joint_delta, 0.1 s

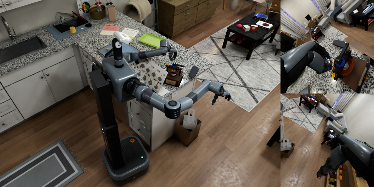R joints 52 93 -53 98 86 -51 20, 628 -447 314, 0 0 -100, 100 7 0, 96, tips 16 -13 122, 29 106 123, 6 107 124, -18 107 121. L joints 38 36 -28 102 23 -90 48, 654 202 255, 1 2 -100, -98 -18 -1, 17, tips 16 -29 123, 25 -63 124, 6 -62 125, -14 -43 57. Torso joints 840. Base. Camera -353 -1154 1494, 31 63 -71, 89 -46 -2

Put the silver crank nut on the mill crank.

R500501500502500500501500t500501500i500501500r500500500 L507479478482482516513485t501488497i500505499m500506498r500501501 B500500500
